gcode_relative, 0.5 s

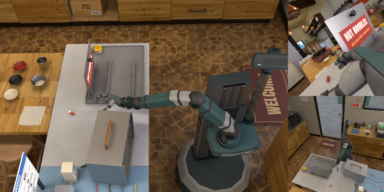R -179 -761 108, 29 -93 -24, -95 -31 5, 76, tips 15 1 124, 21 92 125, 4 92 125. Base. Camera 1038 -615 1775, -60 6 -80, 15 99 -3

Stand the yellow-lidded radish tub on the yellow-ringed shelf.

G91 G1 X0.5 Y-0.1 Z0.0 A0.0 B0.1 C-0.2 S75.5
M100 (base) -16.6 0.1 -0.6
